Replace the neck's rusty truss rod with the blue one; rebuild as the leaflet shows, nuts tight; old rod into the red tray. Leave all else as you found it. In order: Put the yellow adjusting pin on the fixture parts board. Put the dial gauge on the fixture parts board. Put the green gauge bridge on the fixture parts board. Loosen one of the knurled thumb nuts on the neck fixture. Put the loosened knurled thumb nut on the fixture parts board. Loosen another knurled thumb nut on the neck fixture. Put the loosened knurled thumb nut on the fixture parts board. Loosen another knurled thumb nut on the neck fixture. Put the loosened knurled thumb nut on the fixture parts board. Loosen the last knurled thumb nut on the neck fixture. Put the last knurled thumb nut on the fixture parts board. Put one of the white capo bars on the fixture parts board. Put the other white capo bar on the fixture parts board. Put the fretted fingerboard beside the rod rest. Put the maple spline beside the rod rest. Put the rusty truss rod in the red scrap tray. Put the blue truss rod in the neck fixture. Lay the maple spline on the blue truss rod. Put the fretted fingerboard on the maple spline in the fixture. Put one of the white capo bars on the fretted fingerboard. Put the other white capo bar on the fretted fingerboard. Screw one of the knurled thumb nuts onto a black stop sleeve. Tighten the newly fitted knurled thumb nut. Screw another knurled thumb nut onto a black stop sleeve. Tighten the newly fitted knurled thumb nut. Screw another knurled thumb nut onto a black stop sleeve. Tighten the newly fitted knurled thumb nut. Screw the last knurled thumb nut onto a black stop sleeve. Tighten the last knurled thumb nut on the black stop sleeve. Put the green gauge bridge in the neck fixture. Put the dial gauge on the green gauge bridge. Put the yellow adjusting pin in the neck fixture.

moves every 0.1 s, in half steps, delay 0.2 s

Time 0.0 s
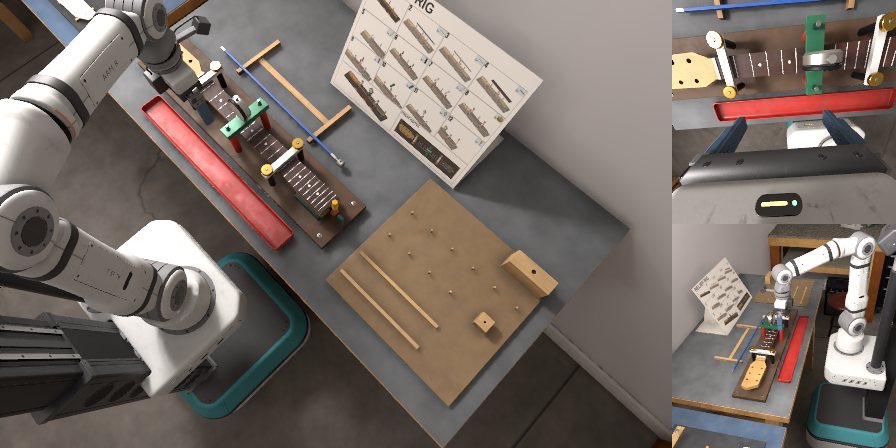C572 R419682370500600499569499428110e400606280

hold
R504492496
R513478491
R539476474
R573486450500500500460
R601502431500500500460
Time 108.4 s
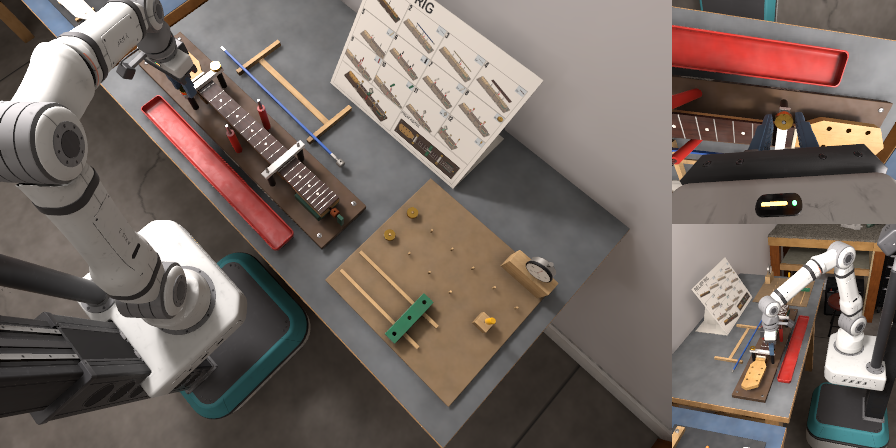C572 R405704394500600500424501565032e401611308

R500500500500626500500
R500500500500626500500
R500500500500626500500
R500500500500626500500
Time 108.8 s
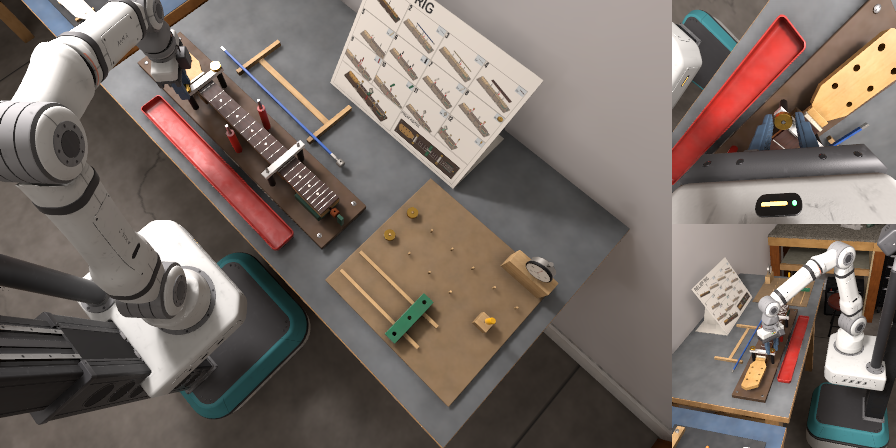C572 R405704394500600499503501600032e401611308

R500500500500628500500
R500498500500628500500
R500500500500626502500
R500500500500626502500
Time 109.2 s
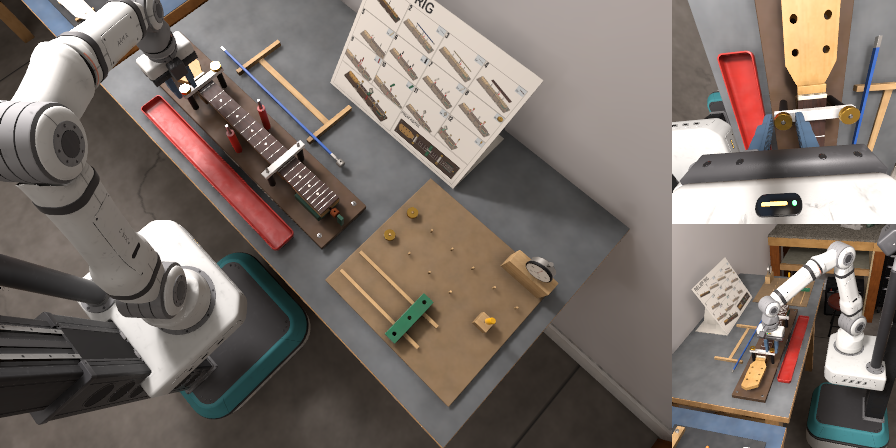C572 R405704394501600499580500560032e401611308

R500500498500626500500
R500498500500626500500
R500500500500626500500
R500500500500626500500
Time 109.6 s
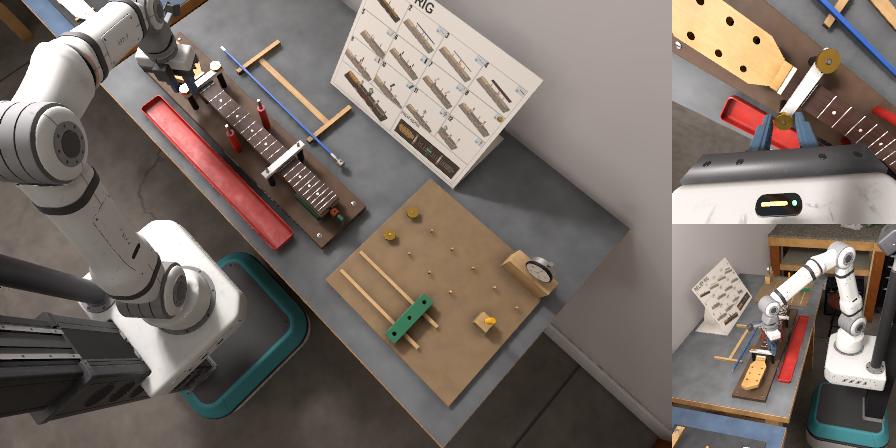C572 R405704394500600500597500475032e401611308

R498500500500626500500
R500500500500626500500
R500500500500628502500
R500500500500628502500
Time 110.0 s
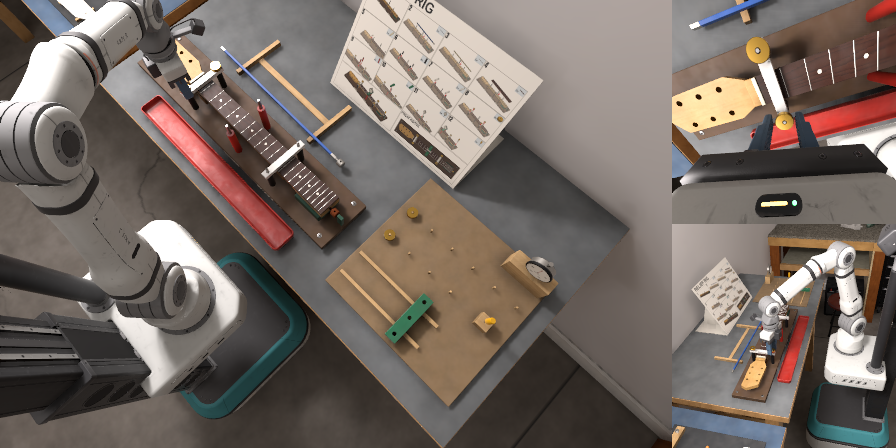C572 R405704394500600500541499409032e401611308

R500498498500626500500
R500500500500626500500
R500500500500618500468
R500500500500578500500
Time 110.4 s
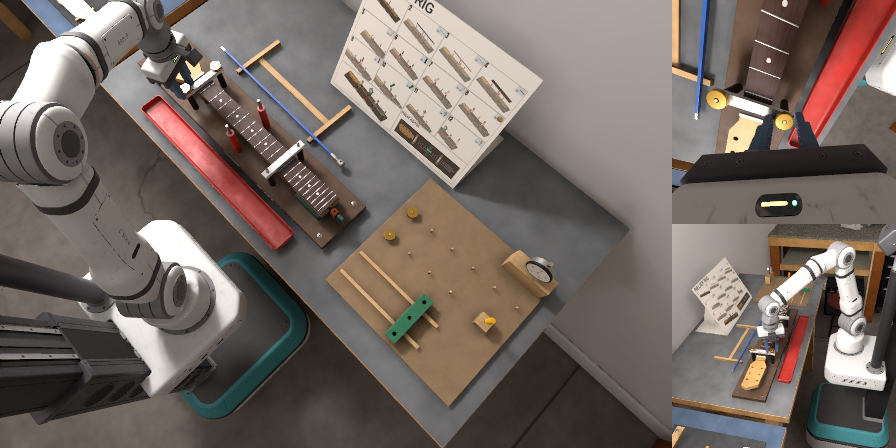C572 R405704394500600499454499411032e401611308

R500498500500526500500
R500500500500458500500
R500500500500406500500
R500500500500380500500
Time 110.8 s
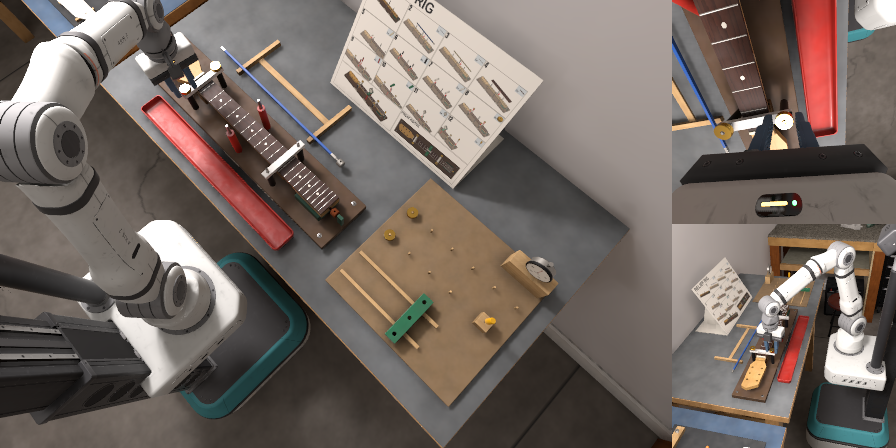C572 R405704394500600500422500438032e401611308

R502500500500374500500
R502500500500374500500
R502500500500374500500
R502500502500374500500
